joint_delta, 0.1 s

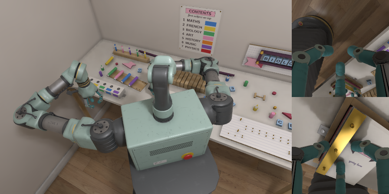R joints 71 24 -81 108 -146 118 -9, 442 -66 67, 1 0 -100, -63 -78 0, 43, tips 0 -30 147, 25 15 147, -25 15 147. L joints 83 64 -68 129 -130 131 49, 369 303 215, 0 -1 -100, 85 52 0, 29, tips 0 23 147, 19 -11 147, -20 -11 147. Torso joints 366. Base. Camera -321 78 996, 64 -5 -77, -21 -97 -10

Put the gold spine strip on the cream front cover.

R522503508508515518501501t500500500i501500500m499500500 L500500500499500500500501t500500500i500500500m500500500 B500500500
